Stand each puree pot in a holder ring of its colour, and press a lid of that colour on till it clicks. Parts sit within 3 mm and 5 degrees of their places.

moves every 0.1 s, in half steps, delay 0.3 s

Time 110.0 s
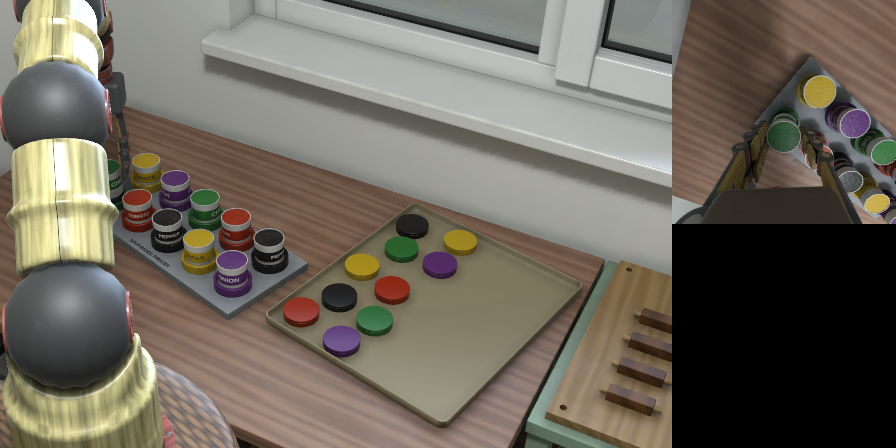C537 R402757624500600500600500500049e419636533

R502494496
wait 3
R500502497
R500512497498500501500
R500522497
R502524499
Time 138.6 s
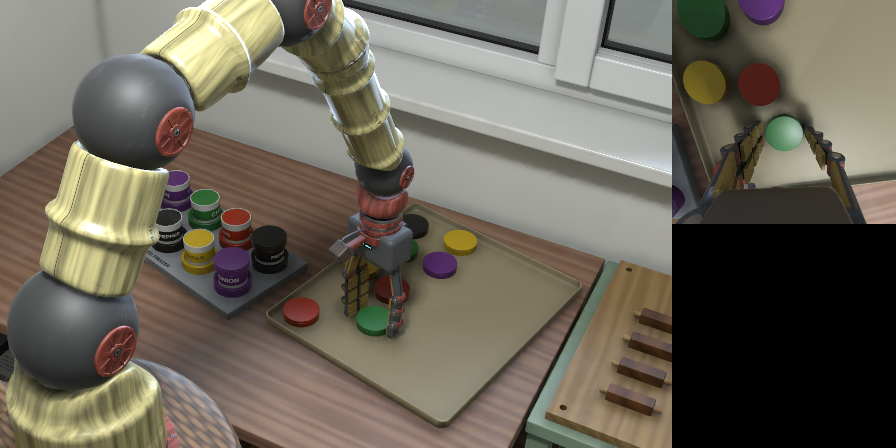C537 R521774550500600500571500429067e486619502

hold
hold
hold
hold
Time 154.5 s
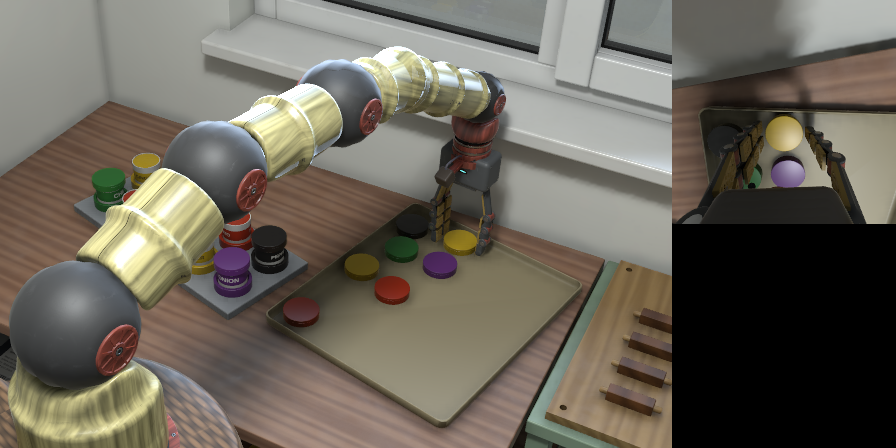C537 R560774601500600500582500443068e502664523

hold
hold
hold
R499494496
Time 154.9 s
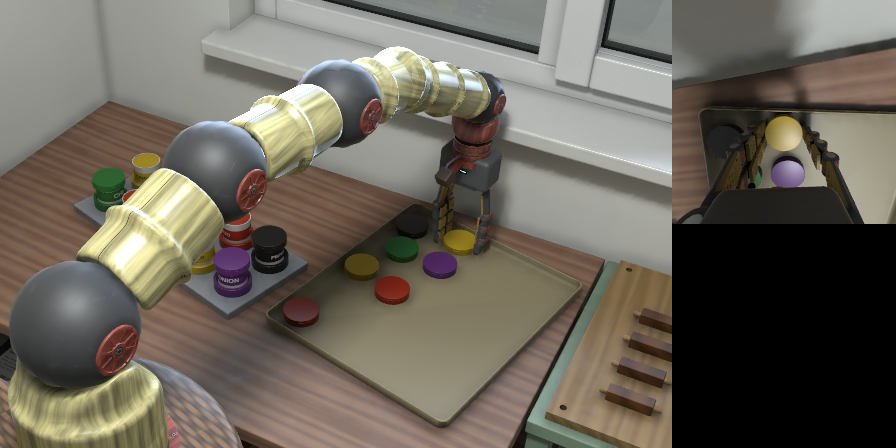C537 R560774601500600500582500443058e502664523

R496478498
R489460499
R468440505500498500500
R443432509500494500500
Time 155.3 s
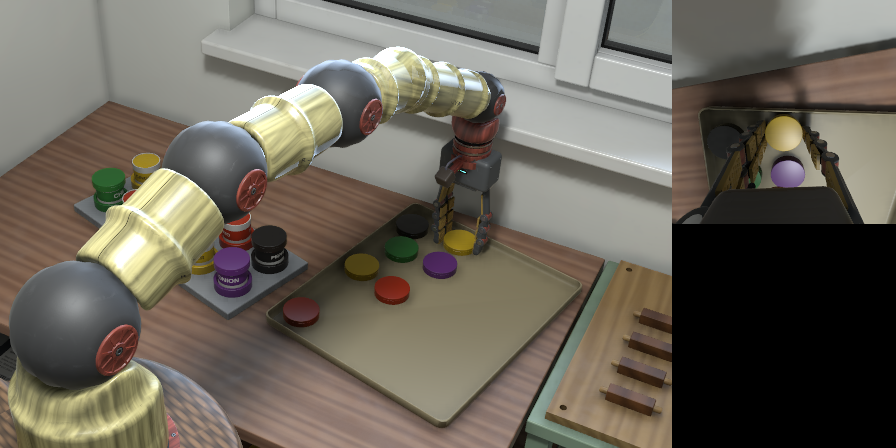C537 R560774601500600500582500443057e502664523

R418436517500492500500
R403448519500490500500
R392464522498488501500
R391474524498488501500
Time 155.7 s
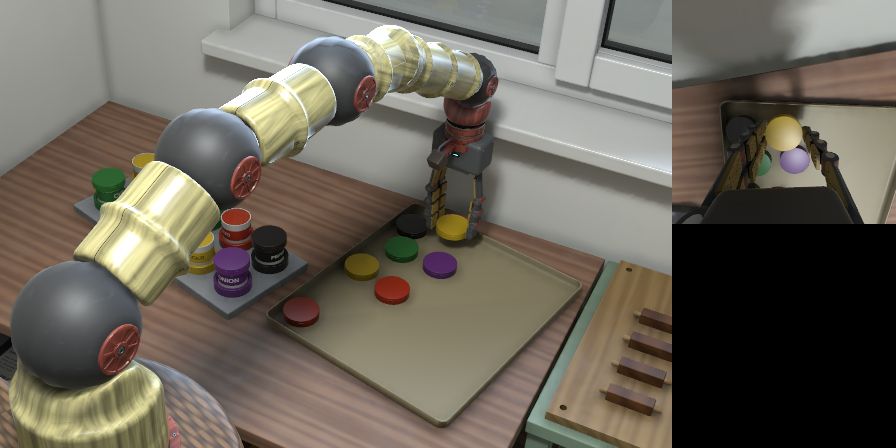C537 R554765603500600500583500444057e498654523

R391480524498488501500
R389484525501488502500
R389484525501488502500
R388488523500488503500
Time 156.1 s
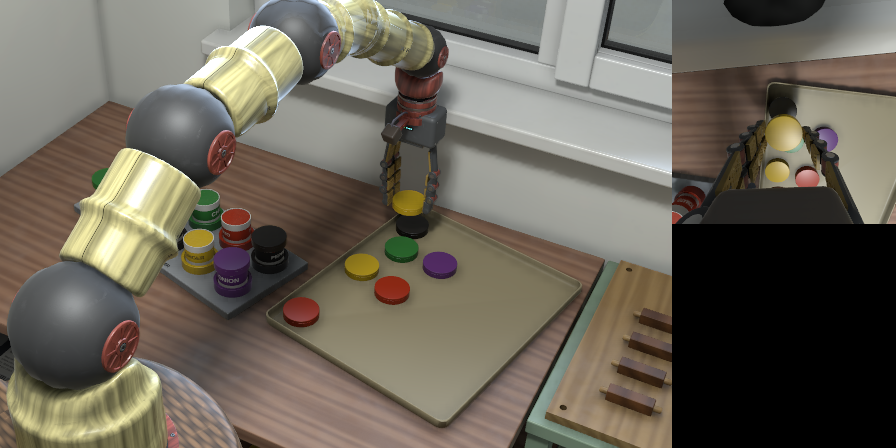C537 R534757608500600500587500450057e487643525

R389486525500488500500
R388488526500488500500
R388486526501488502500
R388488523500488503500
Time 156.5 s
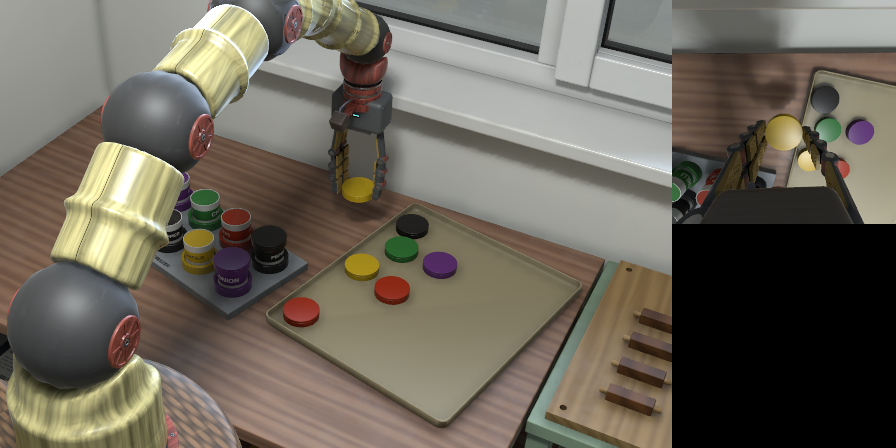C537 R512755614500600500591500458057e476637527

R391488524501488502500
R389488525500488500500
R388488526501488502500
R388486526501488502500
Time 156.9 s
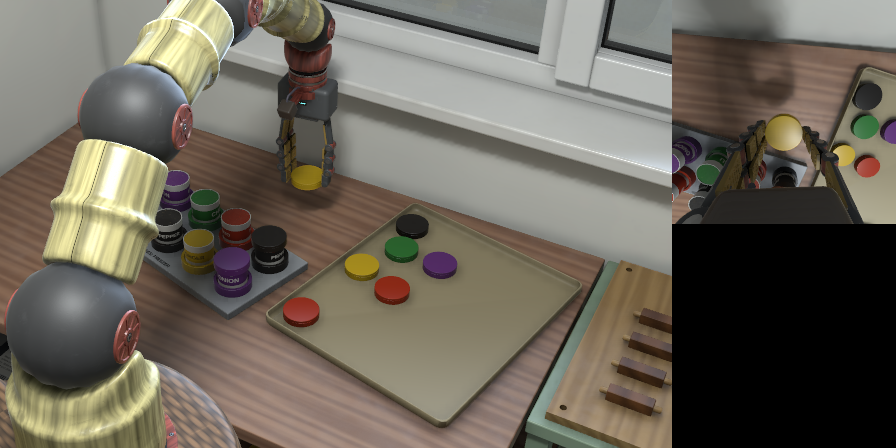C537 R489753620500600500594500466057e464635530

R388486523501488502500
R388488523500488500500
R388490523500488500500
R389490525501488502500
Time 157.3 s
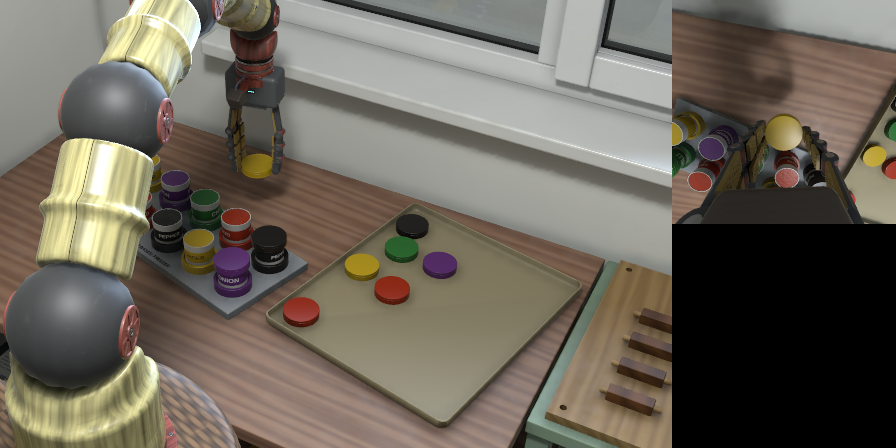C537 R467752626500600500596500474057e452634533

R389492525501488502500
R392494525501488502500
R399500522500490500500
R411506517501492502500
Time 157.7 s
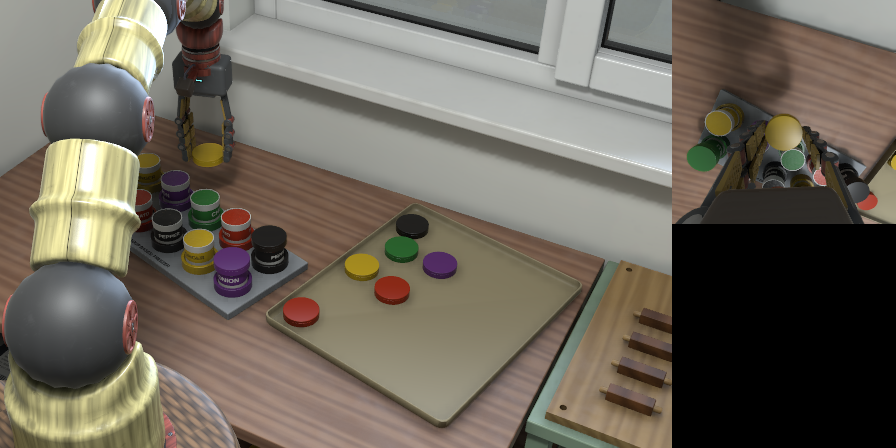C537 R444750632500600500598500482057e441637536

R430512512501494502500
R451516509501494502500
R473516504
R487516500
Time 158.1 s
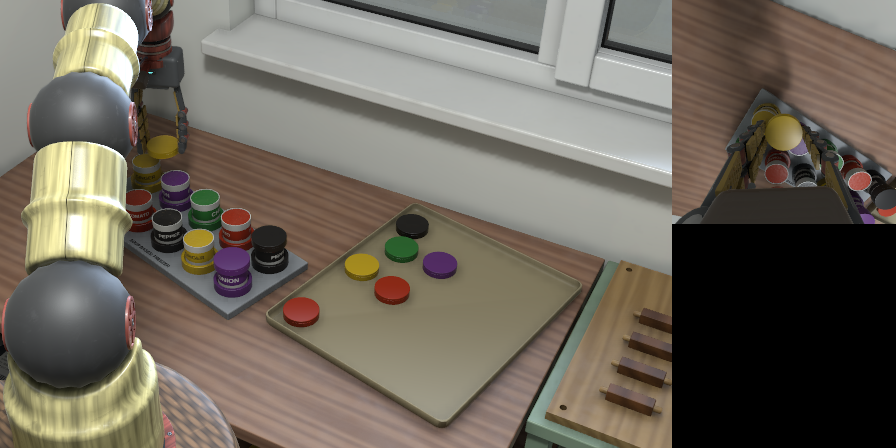C537 R424751637500600500599499489057e430644539

R497510497
R499504496
hold
hold
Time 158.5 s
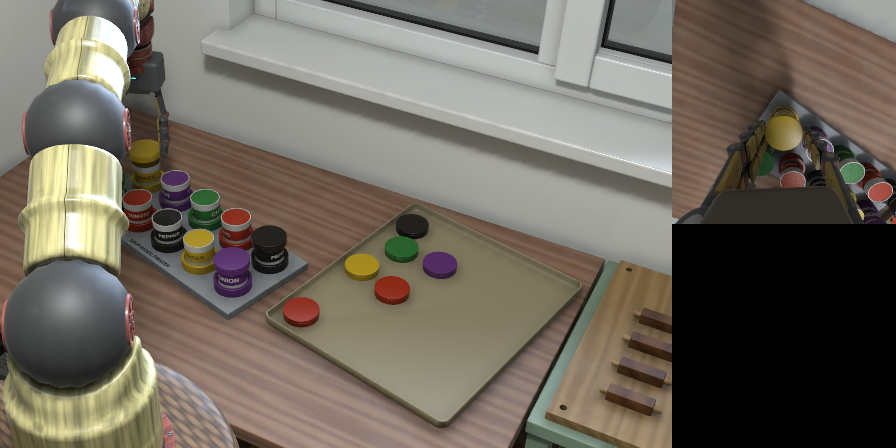C537 R417755639500600500600500491057e427649540

hold
hold
hold
R502496496
